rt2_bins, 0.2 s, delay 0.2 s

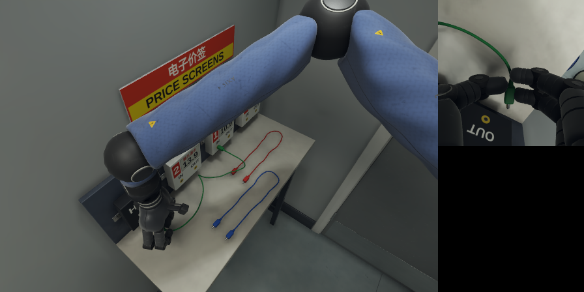R 743 -35 902, -3 -3 -100, -54 84 -1, 4, tips 0 -16 158, 15 7 160, -15 15 160. Camera 428 76 1597, 46 -48 -75, -73 -68 0

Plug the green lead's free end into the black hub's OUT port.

0 136 129 124 130 123 93 255 128 128 128 128 128 128 128 128 128
